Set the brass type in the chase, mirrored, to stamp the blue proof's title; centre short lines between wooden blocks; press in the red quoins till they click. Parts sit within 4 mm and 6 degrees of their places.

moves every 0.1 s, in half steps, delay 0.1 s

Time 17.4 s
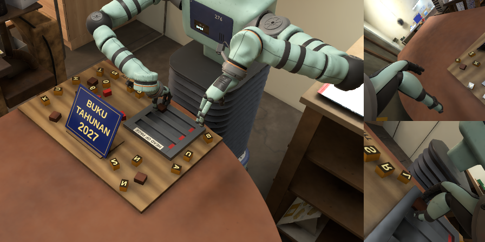C545 R498750515501600497564502577036t512515604i517564606m503564606e440688550 L531680436500600500565500576081t513510603i518411604m503410605e619651452

R497470505m500502499
R488476514500496500500t500499500
R473484524500492500500
R450492541503490499500
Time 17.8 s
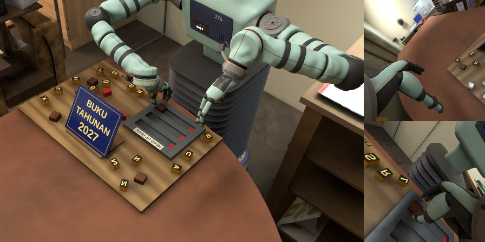C545 R496745517501600497562502578042t513512604i517567606m503567605e438685553 L531680436500600500565500576081t513510603i518411604m503410605e619651452

R432496556503486499500
R419496568502480501500
R410498576502478501500
R405498578502478501500
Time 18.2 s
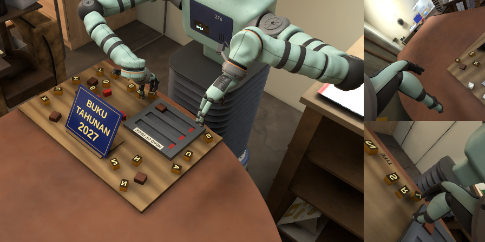C545 R480744529501600498552501585043t513512604i517567606m503567605e429681568 L531680436500600500565500576081t513510603i518411604m503410605e619651452

R404498579502478501500
R404498579502478501500
R405498578501478503500
R405498578503478504500
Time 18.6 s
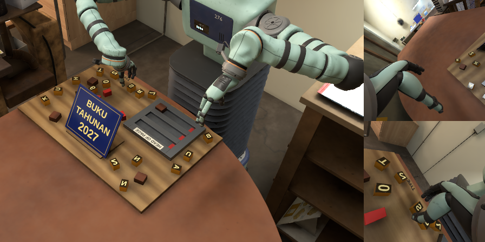C545 R459744546502600498538501593043t513512604i517567606m503567605e423676588 L531680436500600500565500576081t513510603i518411604m503410605e620651452

R406500576504478502500
R418502567502480501500
R432506556501484503500
R453518540501488503500
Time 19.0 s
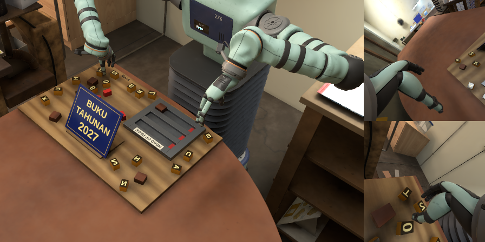C545 R440745561501600499523501597043t513512604i517567606m503567605e423672604 L531680436500600500565500576081t513510603i518411604m503410605e619651452

R470526525501492503500
R486516513
hold
hold
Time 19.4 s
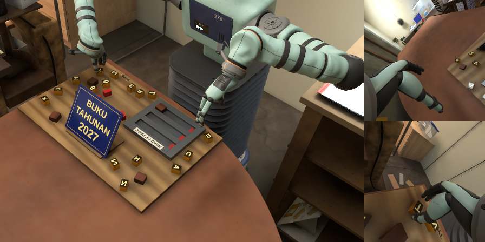C545 R434749566500600500518500598043t513512604i517567606m503567605e423673606 L531680436500600500565500576081t513510603i518411604m503410605e619651452

hold
R504512500t500505500i500495500m500495500
R507524499502502501500
R506516501t500505500i500495500
